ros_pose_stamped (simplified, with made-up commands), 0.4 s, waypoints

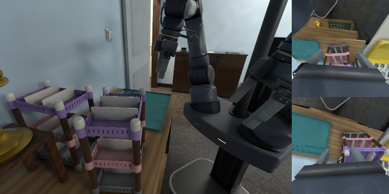R 382 -138 1126, 19 -8 -98, 43 90 1, 70. L 336 157 1103, 29 -29 -91, 71 70 0, 110. Base. Camera 683 299 1273, -43 -79 -43, -88 48 0
right_pose: {position: {x: 0.3816, y: -0.1385, z: 1.1259}, orientation: {x: 0.219, y: 0.970, z: -0.020, w: 0.104}}
right_gripper: {position: 0.0698}
left_pose: {position: {x: 0.3361, y: 0.1572, z: 1.1026}, orientation: {x: 0.377, y: 0.902, z: -0.082, w: 0.193}}
left_gripper: {position: 0.1100}
base: {forward: 0.0000, left: 0.0000, turn_left: 0.000}

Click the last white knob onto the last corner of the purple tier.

right_pose: {position: {x: 0.3510, y: -0.1367, z: 1.1156}, orientation: {x: 0.220, y: 0.970, z: -0.021, w: 0.098}}
left_pose: {position: {x: 0.3360, y: 0.1573, z: 1.1027}, orientation: {x: 0.374, y: 0.904, z: -0.080, w: 0.191}}
